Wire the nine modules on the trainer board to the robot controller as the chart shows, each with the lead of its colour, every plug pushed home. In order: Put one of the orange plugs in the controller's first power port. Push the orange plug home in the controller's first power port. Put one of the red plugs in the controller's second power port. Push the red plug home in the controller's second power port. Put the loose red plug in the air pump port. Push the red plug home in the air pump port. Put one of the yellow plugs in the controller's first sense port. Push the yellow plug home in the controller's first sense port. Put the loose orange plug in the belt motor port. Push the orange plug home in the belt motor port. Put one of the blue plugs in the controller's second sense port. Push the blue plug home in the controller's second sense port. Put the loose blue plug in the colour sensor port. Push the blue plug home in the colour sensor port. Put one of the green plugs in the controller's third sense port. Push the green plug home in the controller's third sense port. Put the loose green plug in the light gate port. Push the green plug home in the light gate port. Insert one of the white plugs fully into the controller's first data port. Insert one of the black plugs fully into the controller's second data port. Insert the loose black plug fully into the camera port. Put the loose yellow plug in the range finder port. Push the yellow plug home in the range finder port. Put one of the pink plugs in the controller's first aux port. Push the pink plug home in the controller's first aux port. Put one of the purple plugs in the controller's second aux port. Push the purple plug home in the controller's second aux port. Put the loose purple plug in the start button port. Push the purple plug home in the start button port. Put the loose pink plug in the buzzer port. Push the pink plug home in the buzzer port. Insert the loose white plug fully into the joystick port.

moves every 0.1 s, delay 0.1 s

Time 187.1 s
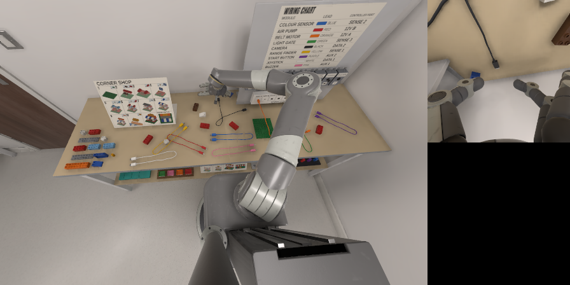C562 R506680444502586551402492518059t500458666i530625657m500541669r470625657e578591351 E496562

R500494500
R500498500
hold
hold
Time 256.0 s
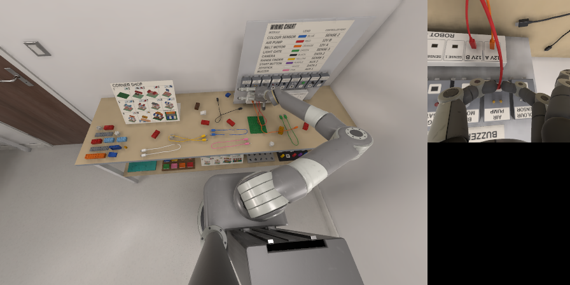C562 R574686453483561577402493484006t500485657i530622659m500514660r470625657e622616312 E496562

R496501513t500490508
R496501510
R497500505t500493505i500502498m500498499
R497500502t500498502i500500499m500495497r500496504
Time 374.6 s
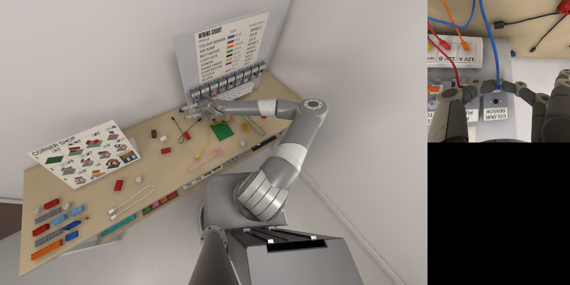C562 R474686420451562562419494442009t500482658i530622660m500515660r470622659e596614343 E496562

R500500501t500504499i500502498m500495498r500502499
R498500503t500499501i500505495m500502502r500505495
R497500504t500501501i500503497m500503501
R497500505m500504502
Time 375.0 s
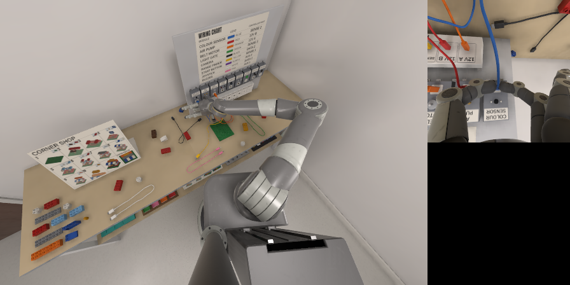C562 R474686421451562562419494442004t500484657i530619662m500511658r470622660e595614343 E496562

R496499506i500503497m500502501
R494499508t500499502i500503497
R493499509i500503497
R493500511t500498503i500504497
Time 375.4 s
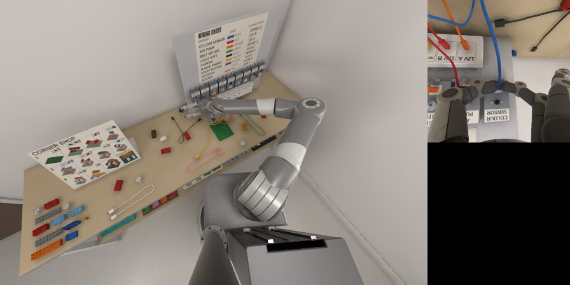C562 R473686422451562562418493443006t500485656i530617663m500514660r470624657e594614345 E496562

R493500510t500497504i500508493
Rt500498502m500497499r500499501
R493500508t500501501i500502498m500493497r500496503
R496499504t500503500i500497502m500489495r500494505
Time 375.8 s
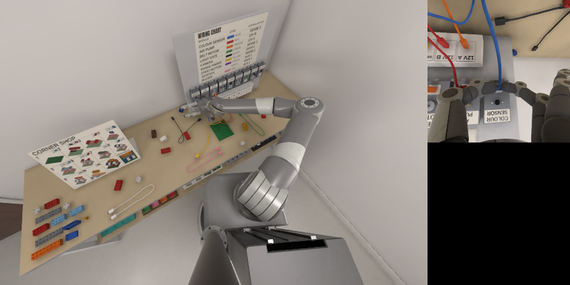C562 R472686424451562562418493443005t500485655i530620661m500514659r470624657e593614346 E496562

R497498501t500505500i500494505m500489495r500492506
R497499500t500504500i500494504m500491496r500492506
R497499501t500504500i500496503r500492506
Rt500503501i500496502m500494498r500492505
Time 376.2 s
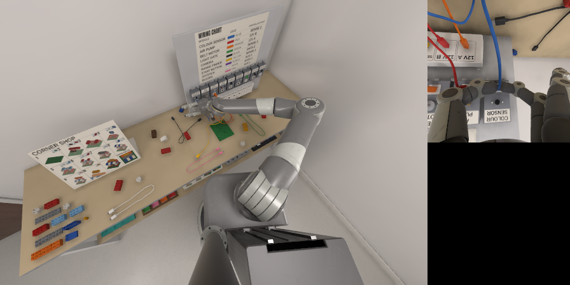C562 R473686423452561562418493443002t500486655i530612667m500511658r470616663e594614345 E496562

Rt500501502i500495503m500496499r500492505
R498499501t500500502i500497502m500498499
R499498500t500494503i500505497m500505500r500503499
R500495496t500485504i500513491m500516501r500510494
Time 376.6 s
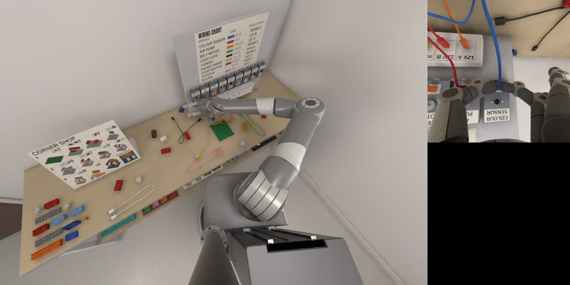C562 R473686423451562562418493443002t500486656i530607670m500511659r470607669e594613345 E496562

R505488489t500480503i500514489m500521501r500516488
R512482481t500482502m500517501
R516476472t500489501i500508493r500508493e520482481
R515476467498501499500i500505496e518477481
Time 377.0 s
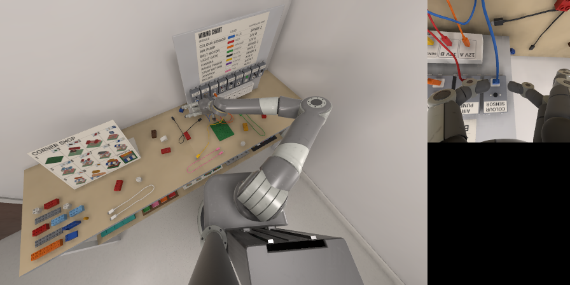C562 R476681418451561562419494442038t500469659i530620662m500530660r470621659e598609341 E496562

R506483463496501497500t500498500i500504497e507471489
R495495462493501494500t500500499r500501500e490468502
R481511464488501491500e471472518
R470524466485501489500e454480531
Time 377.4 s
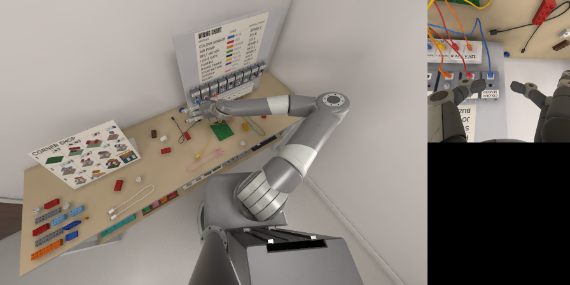C562 R479674402455567559418494444046t500464659i530625657m500533660r470625656e601598337 E496562

R463535467484502488500e441490538
R462540469483502488500e437499537
R465542471484502489500e438509532
R470541476487502491500e446515525
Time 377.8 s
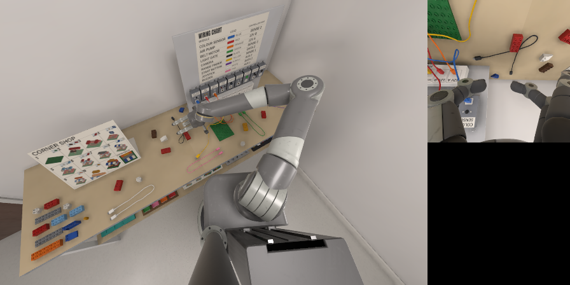C562 R465689387469585542415495447046t500464658i530624658m500533660r470625657e578594351 E496562

R477539483490501493500e458521518
R484535490493501496500
R492529497496500498500
R497523501
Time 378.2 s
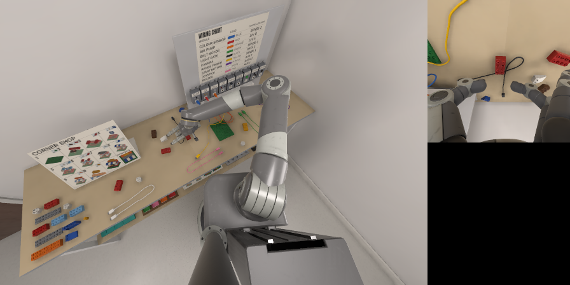C562 R454707379480594529413497450046t500464658i530624658m500533660r470625657e559602360 E496562

R499516502
R499509501
hold
hold
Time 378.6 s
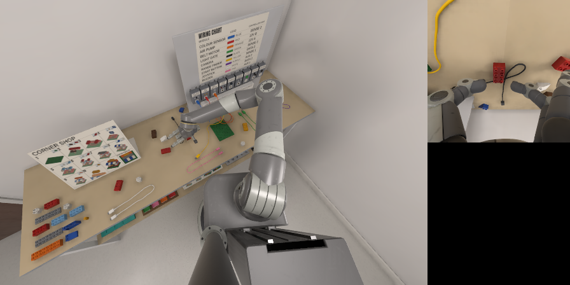C562 R453714380480594528414497449046t500464658i530624658m500533660r470625657e556606361 E496562

hold
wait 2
R500500501
hold
hold
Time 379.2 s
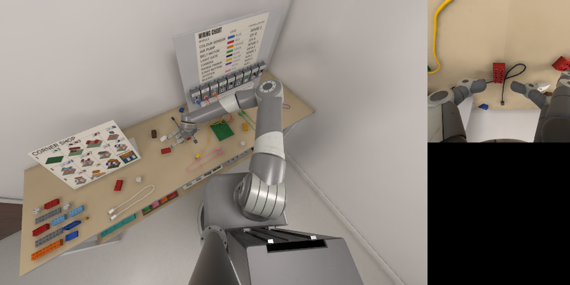C562 R453714380480594528414497449046t500464658i530624658m500533660r470625657e556606361 E496562

R500503501
R499508502
R497514503e496512502
R496518503e496517502
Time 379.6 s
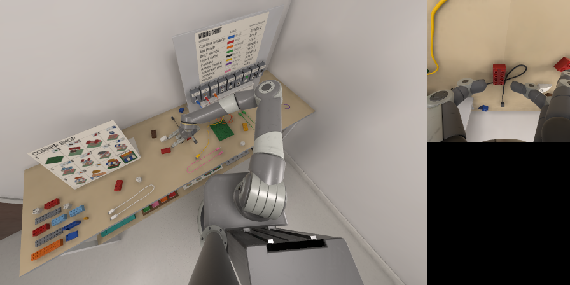C562 R453717381480594528414497449046t500464658i530624658m500533660r470625657e555608361 E496562

R496521503
R496521503500500501500
R497517502
R500513501
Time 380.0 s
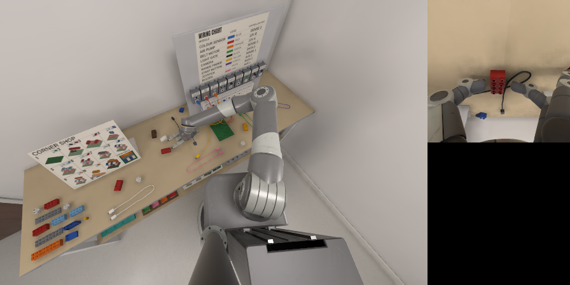C562 R451726382480594527414496450046t500464658i530624658m500533660r470625657e553615362 E496562

R501508500
R500505500
hold
hold
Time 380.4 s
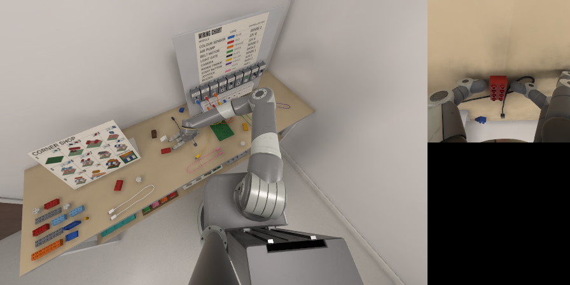C562 R451729382479594528414496449046t500464658i530624658m500533660r470625657e552617362 E496562

Rt500503500m500495500
Rt500511500m500488500
Rt500510500m500488500
Rt500502499m500499499
Rt500503499i500499501m500497498r500498502
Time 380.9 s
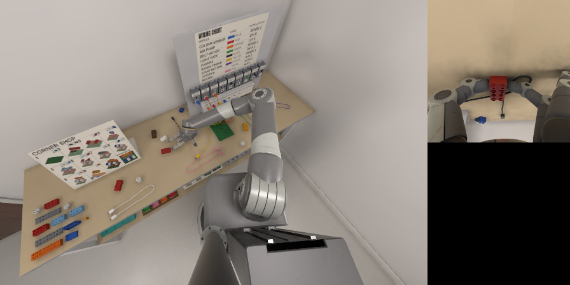C562 R451729382479594528414496449030t500471658i530624658m500524661r470625657e552617362 E496562

Rt500505498i500495504m500493496r500494505
Rt500507498i500491507m500490496r500491508
Ri500492507r500492506
Rt500506498i500492506r500492506
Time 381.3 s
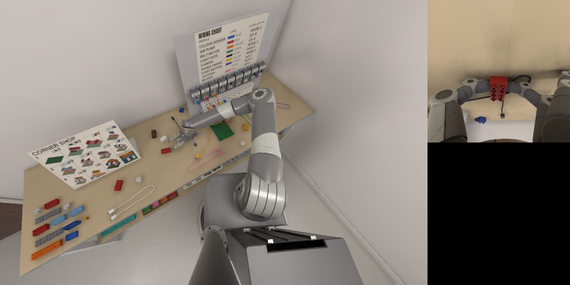C562 R451729382479594527414496449027t500473658i530621660m500523659r470619662e552617362 E496562

Ri500492506m500491497r500492506
Rr500492505
Ri500492506r500492505
hold
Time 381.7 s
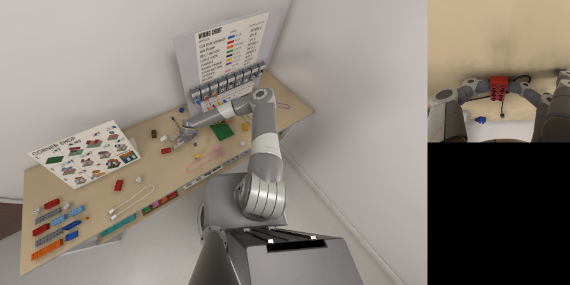C562 R451729382479594527414495450027t500473658i530619662m500523659r470609669e552618362 E496562

Rr500494503
hold
Ri500506495r500505497
Rr500506496
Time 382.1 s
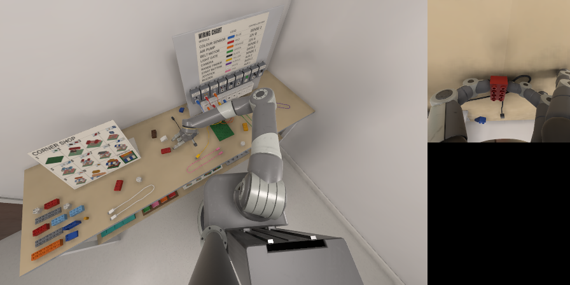C562 R451729382478594527414494450027t500473658i530618662m500523660r470601673e553618362 E496562

Ri500506495r500506496
Ri500505496r500506496
Rm500491496r500506496
Rr500506496
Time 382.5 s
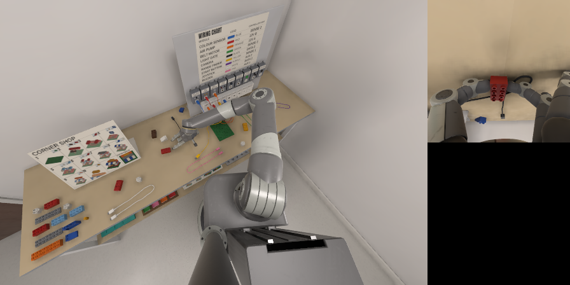C562 R451729382479594527414496449027t500473658i530625656m500523660r470609669e552618362 E496562

Ri500502498r500506496
Rr500506496
hold
hold
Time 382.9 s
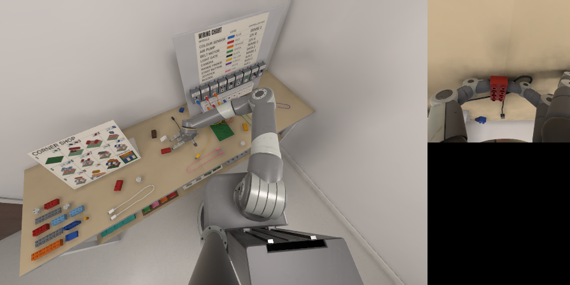C562 R451729382479594528414496449027t500473658i530626656m500523660r470616664e552617362 E496562

R501499500500499500500
R502498499500498500500
R505498499500496500500
R508498499500492500500
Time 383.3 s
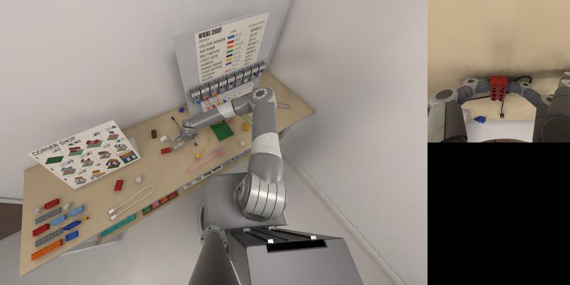C562 R451729382479594527415496448027t500473658i530626656m500523660r470618662e553617362 E496562

R511497499500489500500e517494498
R515497498500486500500e521495495
R519498498500482500500
R521499497500480500500
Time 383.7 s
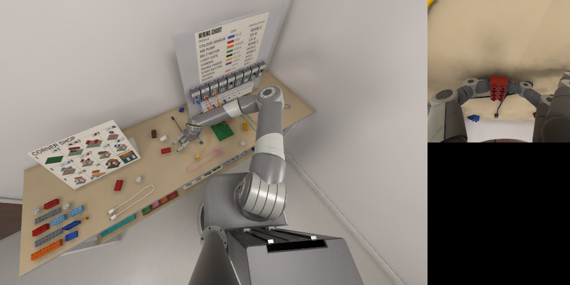C562 R457727381474594523426496432027t500473658i530626656m500523660r470618662e559614361 E496562

R520499498500480500500
R520501498499480500500
R518502498499482500500
R514502498500486500500e514497495
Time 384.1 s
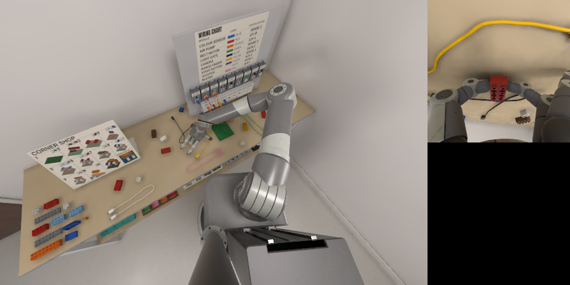C562 R466727380469594514451497413027t500473658i530626656m500523660r470618662e568608358 E496562

R510502499500490500500e511500496
R507502500499493500500e505499498
R504503500e503499499
R502502500500499500500
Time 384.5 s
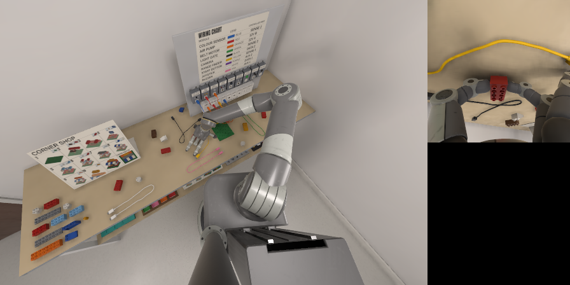C562 R470728379467594509464496407027t500473658i530626656m500523660r470618662e572607356 E496562

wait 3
Rt500503499i500501499m500495498r500502498
Rt500499500i500501500m500499500r500501500
Rt500498500m500501500
Rt500497500m500503500r500499501
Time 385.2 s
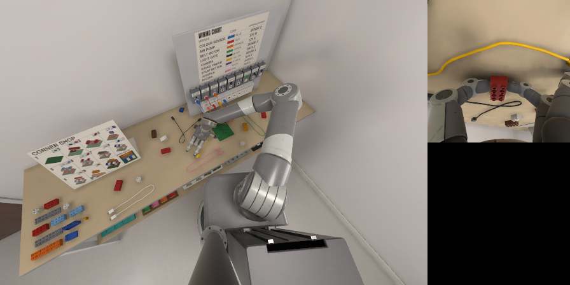C562 R470729379467594509464496407028t500473658i530626656m500524660r470619662e572607356 E496562

Rt500496500i500499501m500504500
Rt500492500m500508500r500501499
Rt500494500i500499501r500504497
Rr500505496
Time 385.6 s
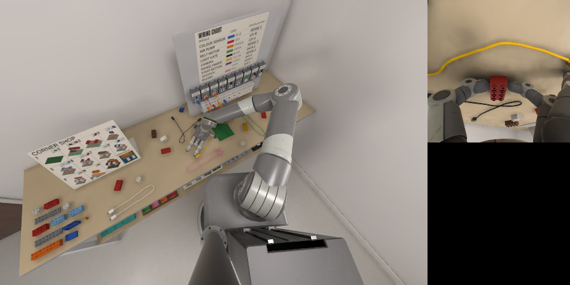C562 R470729379467594509464496407037t500468658i530625656m500529660r470619662e572607356 E496562

Rm500502500r500504497
Rr500502498
hold
Rr500502498
R500497500r500503497
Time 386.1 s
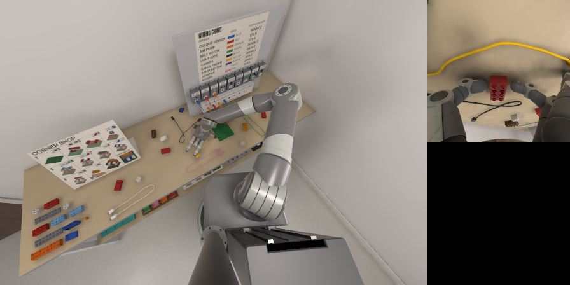C562 R470729379467594509464496407046t500464658i530625656m500533660r470622659e572607356 E496562

R500492500
R500483500
R500475500r500504496
R500469499
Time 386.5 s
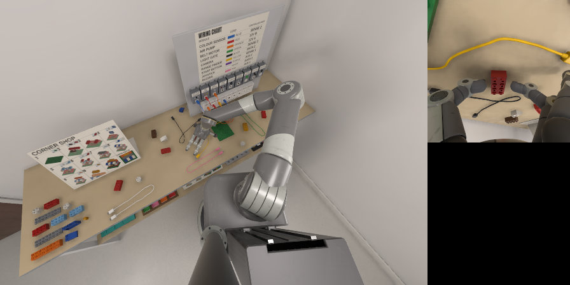C562 R470724379467594509464496407046t500464658i530625656m500533660r470622660e573604356 E496562

R500467500e507479493
R499470500e506484494
R500478500
R500487500
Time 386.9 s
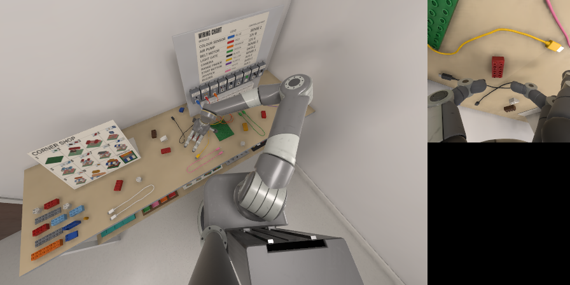C562 R470710379467594509464497407046t500464658i530625656m500533660r470622659e575595353 E496562

R500495500
R500499500
hold
hold
R506497504t500507500m500495500r500503497
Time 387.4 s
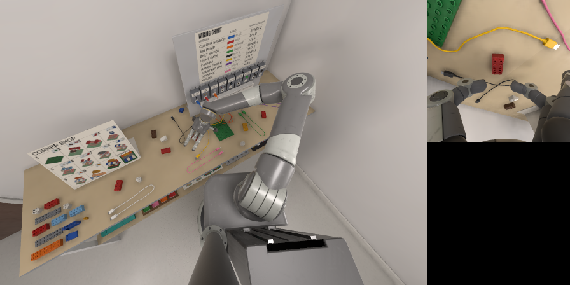C562 R470708379467594509464496407046t500464658i530625656m500533660r470622659e575593352 E496562

R515494509500501501500t500509500
R527489515500503501500t500506500m500495500
R538485521500504501500t500504500m500495500r500503497e531494481
R547481527500505502500m500495500e538496475
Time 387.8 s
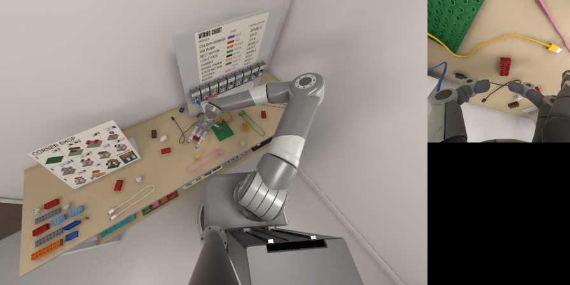C562 R479705384466594510461496408033t500471658i530625656m500528660r470621660e581591349 E496562

R554479531500506502500t500500499i500499501m500497499r500503497e538496472
R556479533500506502500t500506497i500495505m500489495r500501499e536498471
R556481533500506502500t500500499i500500501m500498499r500504496e531500473
R557486533501506502500t500505498i500496504m500492497r500502498e526503476
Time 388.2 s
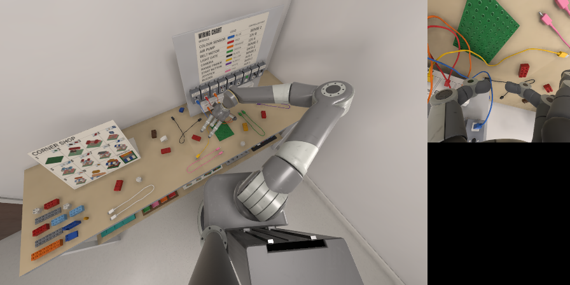C562 R502695398464592513454495412022t500474656i530623658m500520657r470620662e597589337 E496562

R557493533501506502500t500499502i500502498m500505503r500505496e522507480
R558500534500507502500e519515485
R558506534500507501500e516520489
R558510534501507501500r500504496
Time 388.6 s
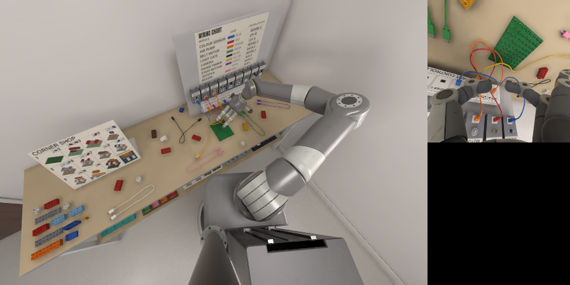C562 R528693413463591517445493416025t500474658i530622659m500523660r470622660e608593328 E496562

R557513533501506502500
R550516530501506501500r500503497
R539519527501505501500r500504496
R524521522501504500500
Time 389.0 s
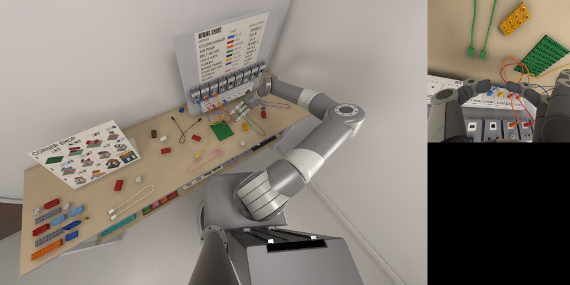C562 R551699427462590521439492421027t500474658i530622659m500524660r470621660e611602326 E496562

R512523515501503500500e497522507
R503519509r500505496
R498513504
Rr500503497
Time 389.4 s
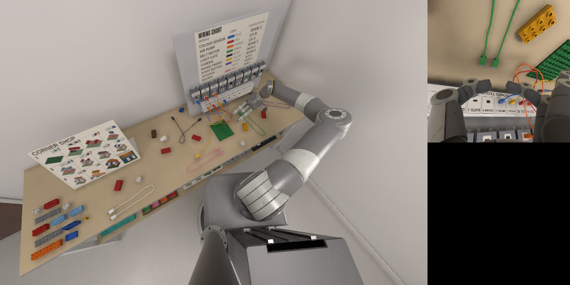C562 R556708433462589523436492423027t500474658i530622659m500524660r470624658e610611329 E496562

R498502500
Ri500503497
R500500500
R500500500r500499501
R501505499i500504496
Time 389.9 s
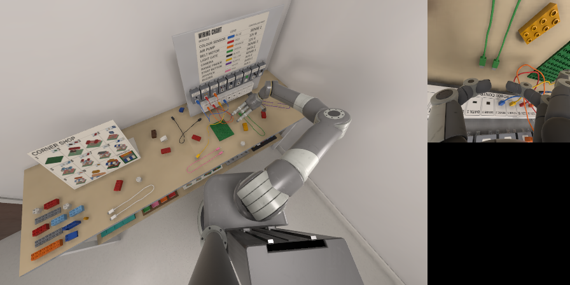C562 R556709433462590523436493423027t500474658i530622659m500524660r470625656e610612329 E496562

R503512498500499500500i500504496
R505521497500498500500
R506528496500498499500
R506532496500498499500
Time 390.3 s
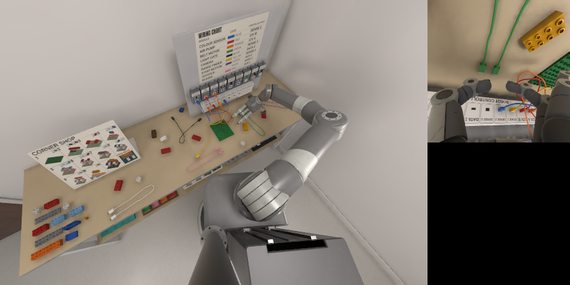C562 R557716432462590522438493422027t500474658i530622659m500524660r470624657e610615329 E496562

R503531498501498500500
R499523502501498500500
R494515504e494512505
R491508506e493508507
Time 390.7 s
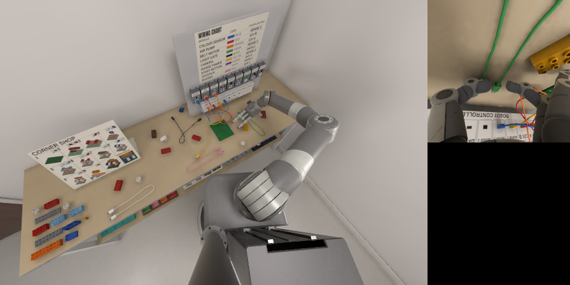C562 R558727432461590522440494420027t500474658i530622659m500524660r470624657e608623331 E496562

R491504507e493505507
R491504506
R492505505
R493505503
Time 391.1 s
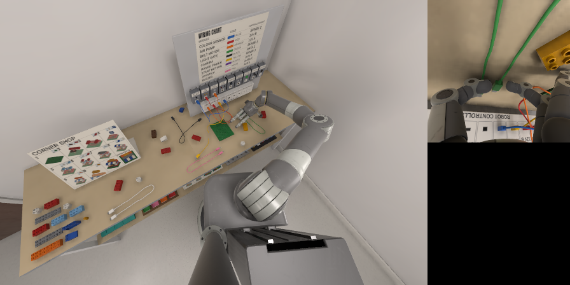C562 R555728435462590523440494420026t500475657i530622659m500524660r470624657e606625333 E496562

Rt500498501i500502498
R497504501t500498502i500503498
Rt500497502i500503497
Ri500503497
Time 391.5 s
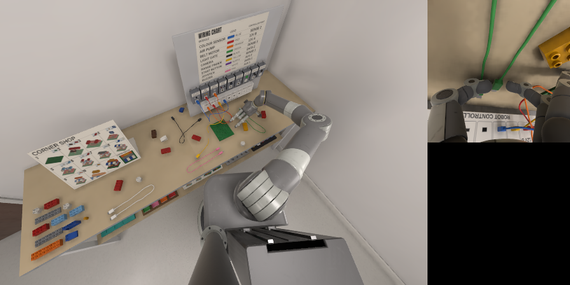C562 R553729436462590522440494420026t500475657i530624658m500524660r470624657e605625335 E496562

Ri500501499
Rt500502502m500496500
R499503500t500504501m500495500
Rm500495500
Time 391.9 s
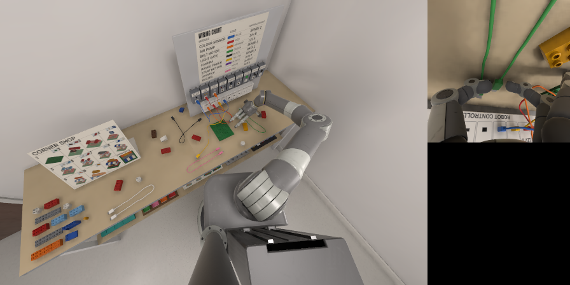C562 R554729436462590523440495420023t500476657i530625656m500522660r470624657e605625334 E496562

R498502499t500503501m500495500
Rt500503501m500495500
Rt500503501m500495500
R499502500t500502499i500498502m500494497r500499501
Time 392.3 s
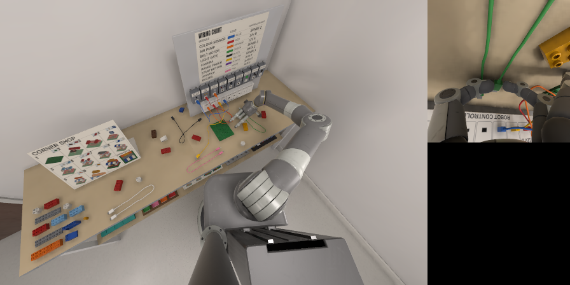C562 R553729436462590522440494420014t500479658i530625656m500517661r470624657e605625334 E496562

Rt500509495i500493506m500483491r500494505
Rt500515491i500493506m500474484r500493506
R499499500t500517490i500493506m500474483r500492506
R499496500i500492506r500492506
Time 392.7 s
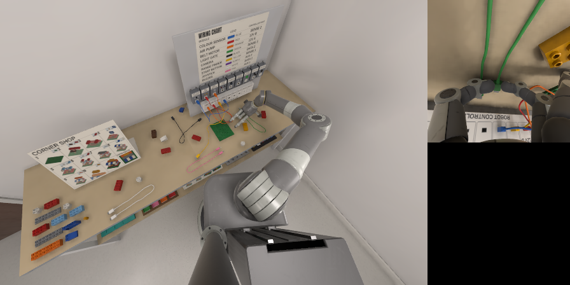C562 R553729436462590522440494420010t500480658i530622659m500514659r470619662e605626335 E496562

R500492500t500517490i500492506m500475484r500492506
R500488500t500518490i500492506m500474484r500492505
R500485500i500492505r500492505
R500483500i500492505m500474483r500492505
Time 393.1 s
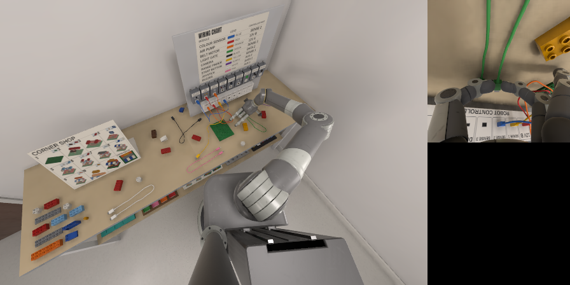C562 R553725436462590522440494420010t500481658i530613666m500514660r470608669e605623334 E496562

R501483500i500492505r500492505
R500485500t500514491i500492505m500478486r500492504
R499491500t500511493i500492505m500483490r500493504
Rt500508495i500491504m500487493r500495502
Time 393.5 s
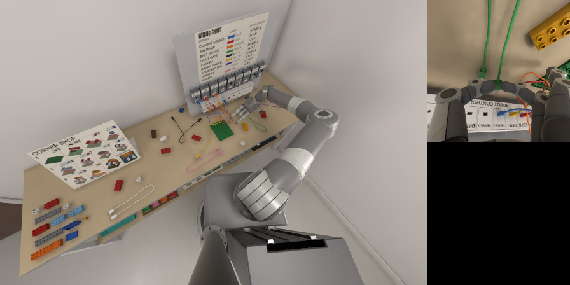C562 R553718436462590522440494420010t500481658i530603673m500514660r470599675e606618333 E496562

R500500500i500494503
Rr500499500
Ri500508496r500508496
Ri500516491r500516491
